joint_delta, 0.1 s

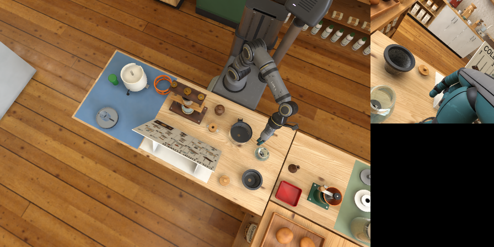R joints -65 3 -15 94 -37 70 79, 401 260 171, 5 3 -100, 94 -33 4, 31, tips 12 10 105, 13 69 105, 5 37 62. Torso joints 374. Base. Camera 784 72 1346, -23 -15 -96, -46 89 -3

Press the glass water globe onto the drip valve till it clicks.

R507584517435548461422499t500500500i500500500m500500500 B500500500
